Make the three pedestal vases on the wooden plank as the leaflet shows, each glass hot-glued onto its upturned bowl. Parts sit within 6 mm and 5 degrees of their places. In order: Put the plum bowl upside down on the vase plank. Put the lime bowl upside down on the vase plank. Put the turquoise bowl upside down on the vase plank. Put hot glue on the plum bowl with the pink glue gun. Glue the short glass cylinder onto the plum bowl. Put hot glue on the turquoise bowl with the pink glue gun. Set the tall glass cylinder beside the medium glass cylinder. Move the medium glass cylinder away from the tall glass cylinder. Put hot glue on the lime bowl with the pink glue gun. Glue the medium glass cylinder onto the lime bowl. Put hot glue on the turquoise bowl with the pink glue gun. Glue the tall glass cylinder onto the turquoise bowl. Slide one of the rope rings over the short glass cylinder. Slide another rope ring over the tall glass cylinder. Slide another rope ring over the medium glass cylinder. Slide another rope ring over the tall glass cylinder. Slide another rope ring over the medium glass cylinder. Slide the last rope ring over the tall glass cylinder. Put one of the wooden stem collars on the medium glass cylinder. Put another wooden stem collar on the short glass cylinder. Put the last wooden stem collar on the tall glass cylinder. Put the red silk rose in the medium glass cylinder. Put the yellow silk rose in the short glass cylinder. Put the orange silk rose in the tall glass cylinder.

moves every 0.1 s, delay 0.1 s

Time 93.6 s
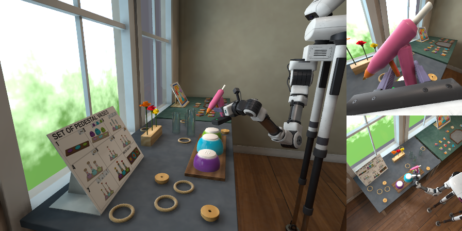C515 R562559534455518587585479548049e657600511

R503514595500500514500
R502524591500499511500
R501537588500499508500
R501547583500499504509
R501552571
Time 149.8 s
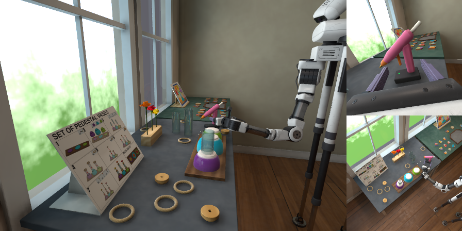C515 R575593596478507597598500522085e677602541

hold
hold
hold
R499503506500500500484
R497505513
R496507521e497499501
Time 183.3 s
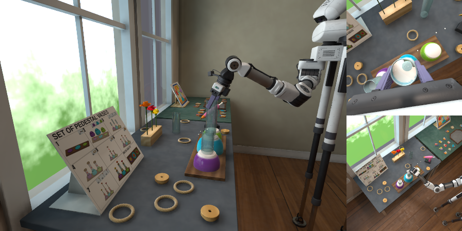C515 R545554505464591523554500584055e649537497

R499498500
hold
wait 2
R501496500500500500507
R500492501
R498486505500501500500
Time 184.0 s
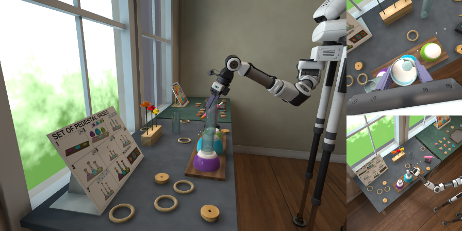C515 R545553505464591523554500584055e648536497

R495484512500502500500
R490487526500503500500
R485494539500504500500
R480503551500505500500e481498520
R478510558500506500500e480500523
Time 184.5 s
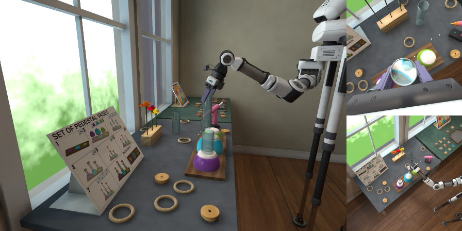C515 R540548517466591525558500582055e643532501

R479514562500507500500e478503527
R480517562500507500500e479505529
R481519561500507501500e480505529
R483522560500506500500e482506530
R485525557500506500500e484507530
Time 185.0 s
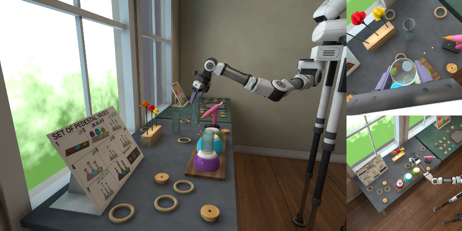C515 R529557549469591528567500574055e631533515

R486528553500506500500
R489530542500505500500
R492531531500504500500
R495529516
R498525506
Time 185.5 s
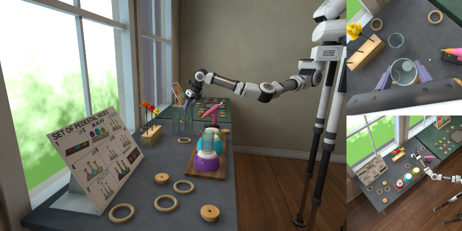C515 R523572572472591531574500567055e624538530

R500519501
R501512501
R501507500
R500503499
hold
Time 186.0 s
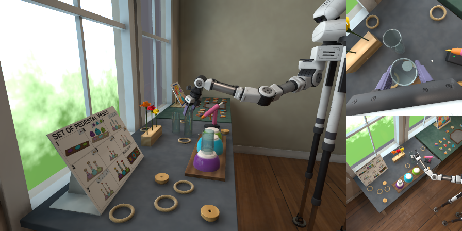C515 R522580573472591531574500567055e625543531

hold
hold
R500501500500500500530
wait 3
R500500500
hold
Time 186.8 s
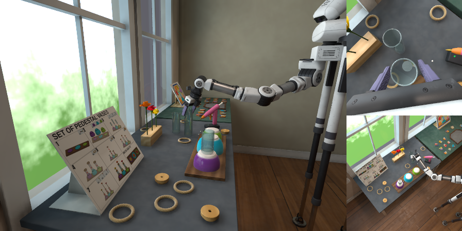C515 R522580573472591531574500567079e625543531

hold
hold
R500496500
R500490500e499492497
R501477501
R502463501501501501500
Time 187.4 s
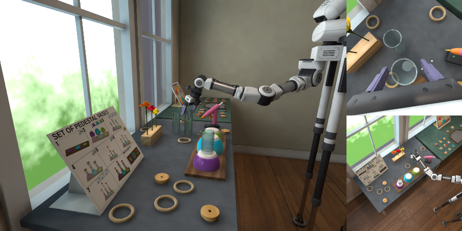C515 R522579573472591531574500567085e625542531

R507455507504503502500
R515457514508505503500
R525471521514508505500e513515480
R536491524520511507500
R544510524523513509500
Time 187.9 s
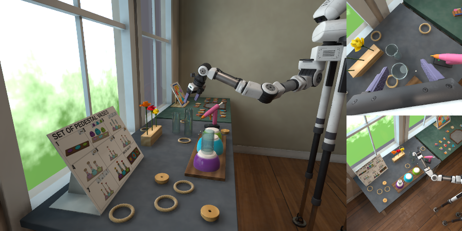C515 R528559578470585543578496562085e627540526

R548524522525514510500
R549533519526513511500
R548539517526512512500e556576507
R546542515526512513500
R545544514526511513500
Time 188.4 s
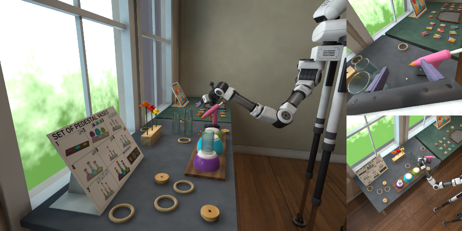C515 R552571589470552580591491540085e650576521

R542543513524509512500
R538539512520508510500
R531531509515506508500
R521522506510504505500
R512513503506502503500
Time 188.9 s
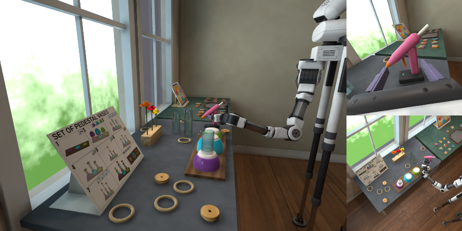C515 R573590596477512597597499523085e674601538

hold
R501502501
hold
hold
hold
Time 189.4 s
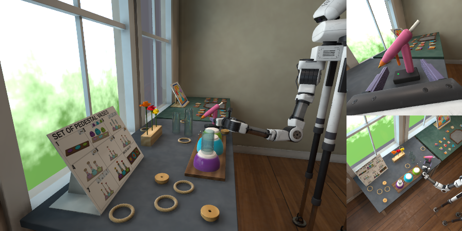C515 R576593597478506597598500522085e677603541

R499502506500500500484
R498504512
R496507520
R494507524
R494506527
R494505525e494498501
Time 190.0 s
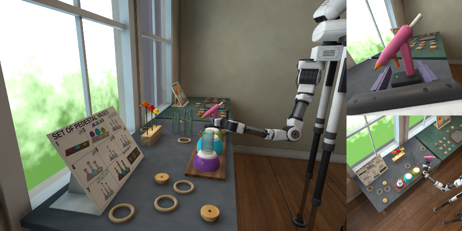C515 R574595604479507597598500521069e676603543

R495503521
R496501516
R498501511
R499501507
hold
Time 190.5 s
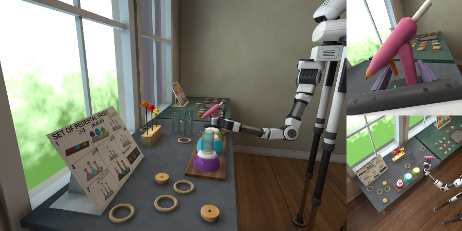C515 R572597614479507597598500522069e673602543

hold
hold
R500500500500500500497
R500500500500500500496
hold
hold
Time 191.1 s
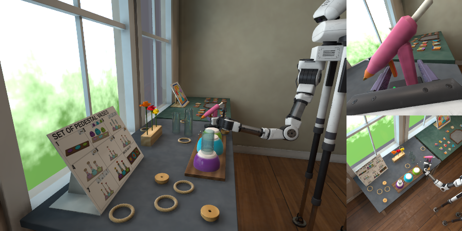C515 R572597615478507597598500522068e673602544

R500499500500500500497
hold
R500500500500500500497
hold
R500500500500500500497
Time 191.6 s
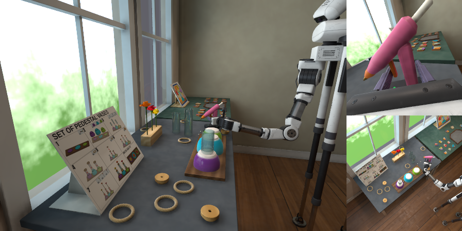C515 R572597615478507597598500522059e673602544

hold
R500500500500500500497
hold
R500500500500500500497
hold
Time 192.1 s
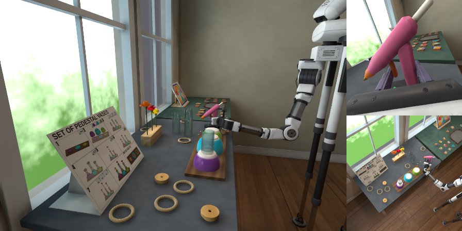C515 R572597615478507597598500522052e673602544

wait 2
R500497500
R500493500
R500484499
R500477497500500500500
R499472489
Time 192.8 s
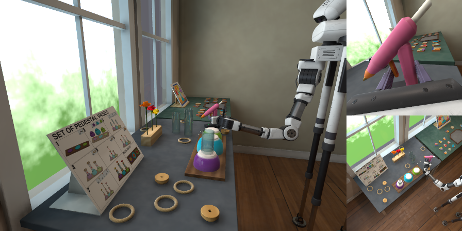C515 R572594615478507597598500522052e673602543

R498469479
R496469465500499499500
R495470454501498497500e497492479
R494471446502496495500e499491477
R494473443502494493500e500491478
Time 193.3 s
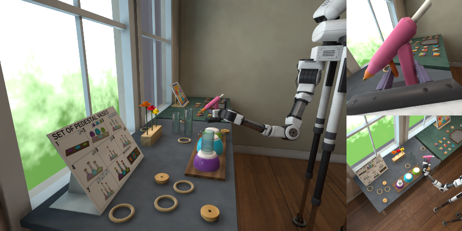C515 R570579601477507597597498523052e670599537

R494476441503493492500e501491479
R494480439503493491500e501490478
R493486438504493491500e502490479
R493492437504492491500
R494496436504492491500
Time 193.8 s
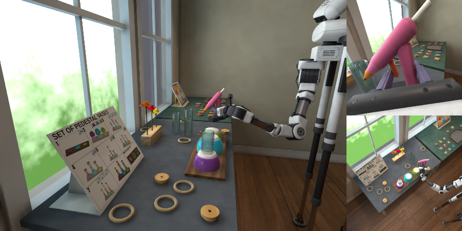C515 R567568570466507594592482534052e671594525

R495497435504492491500
R496498435504493491500
R497499437504493491500e502485477
R498500442504493492500
R499502450504494494500
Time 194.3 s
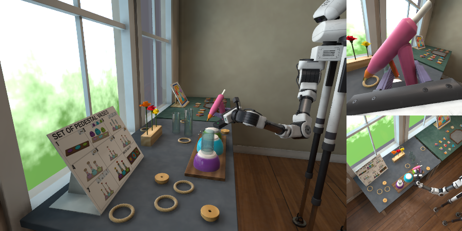C515 R565567536455506589582464544052e672588515

R499503465503496496500
R499503478501497497500
R500501490
hold
hold
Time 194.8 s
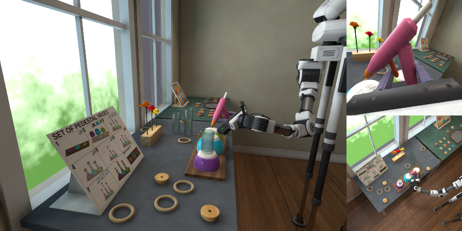C515 R564569519449506586576456548052e672583510

hold
hold
R499500500500500500497
hold
R499501500
R499502500
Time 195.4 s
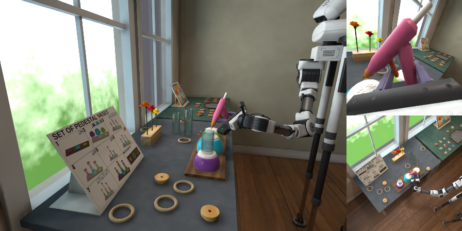C515 R564569519449507586576456548052e672583510

R499503500
R498504500501500500497
R498504500
R498504500500500500497
R498504500
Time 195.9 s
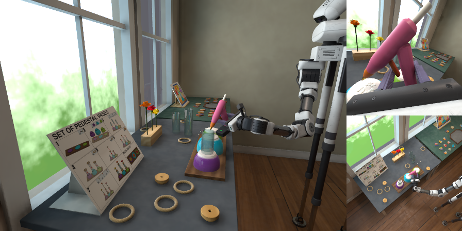C515 R563571519449506586576456548047e671583510

R498504500500500500497
R498504500
R498504500
R498504500
R499504500
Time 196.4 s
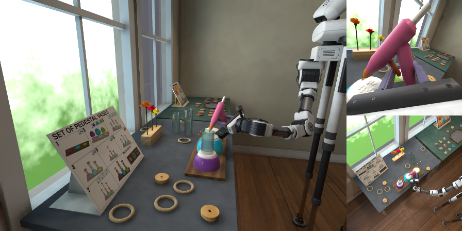C515 R562574519449506586576456548046e671583511

R499504500
R500504499
R501503498
R503502496
R505501496
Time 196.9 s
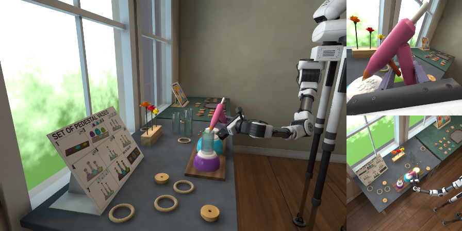C515 R562576519450506586576455548046e671584511

R506500497
R507499499
R507498500
R507499501
R506499502
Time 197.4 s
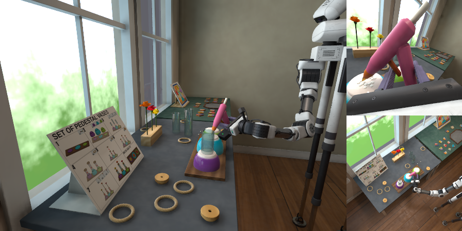C515 R565576518449506586576456548046e673585511

R505499503
R505499503
R504500504e506503500
R503499505
R502499505
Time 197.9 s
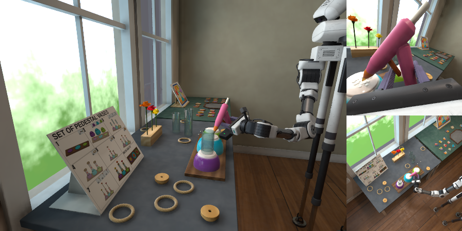C515 R568576520449506586576456548046e675587512

R501499506
R500500506
R499500506
R498499505
R497499504
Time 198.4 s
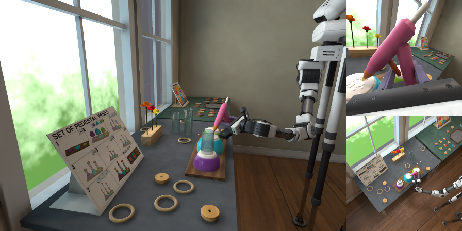C515 R568576523449506586576456548046e676588513

R497499503
R496499503
R496499502
R495499501
R495499500
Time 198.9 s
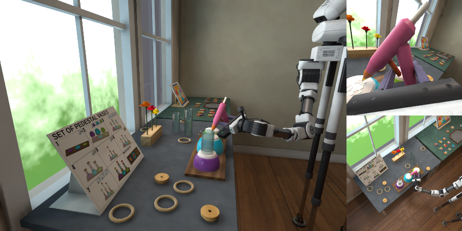C515 R566576524449506586576456548046e675588514

R495500500
R496500499
R496499498
R497499497
R497499496
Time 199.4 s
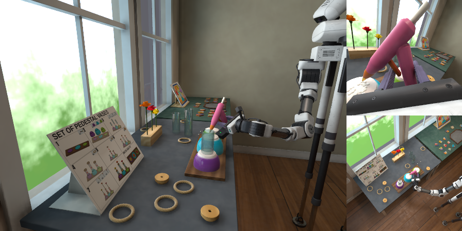C515 R563576524449506586576456548046e673587513

R498499496
R499499496
R500500496
R500499496
R501499496
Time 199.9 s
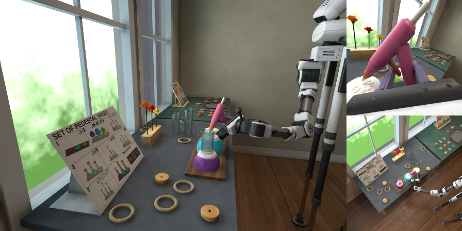C515 R563576522449506586576456548046e672585512

R502499496
R502499497
R503499497
R503499498
R503500498
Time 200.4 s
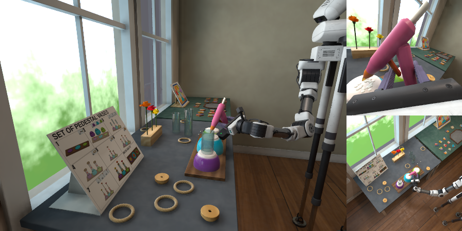C515 R564576520449506586576456548046e672585511

hold
R501499499
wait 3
R500500500500500500505
R501500500
hold
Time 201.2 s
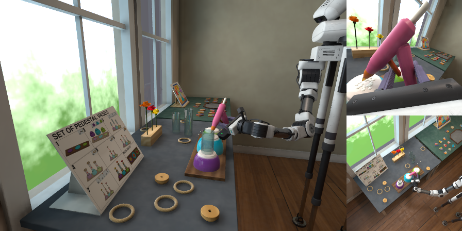C515 R564576520449506586576456548046e673585511

hold
R501499500
R502499500
R503499501
R503499501
